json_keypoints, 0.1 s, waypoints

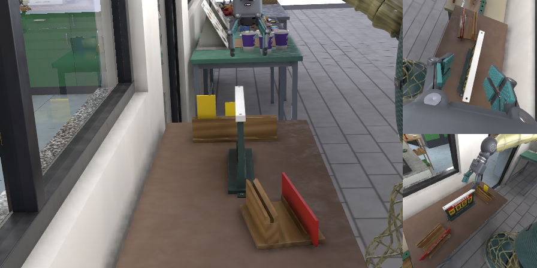R 648 132 333, 1 60 -80, 100 -1 0, 75. Camera 708 1708 611, 5 -95 -31, -100 -4 -4
{"arm": {"points": [647.3, 60.9, 429.8, 600.6, 133.0, 333.3, 696.0, 132.0, 333.6]}}

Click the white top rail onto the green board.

{"done": true}
